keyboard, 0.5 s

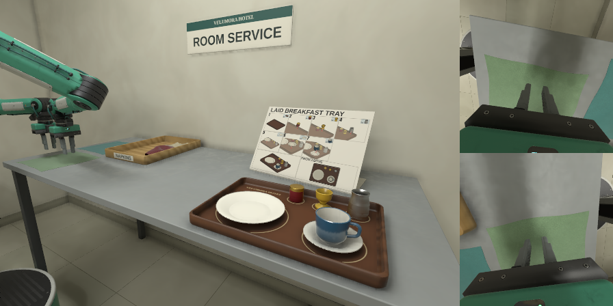R -757 277 1093, 0 100 0, -52 0 -85, 23. L -912 278 1184, 0 100 -1, 52 1 86, 24. Base. Camera 335, 0 25 97, 100 0 0

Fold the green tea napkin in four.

R> f34 s2 e1 z3 L> d1 f34 e1 z3
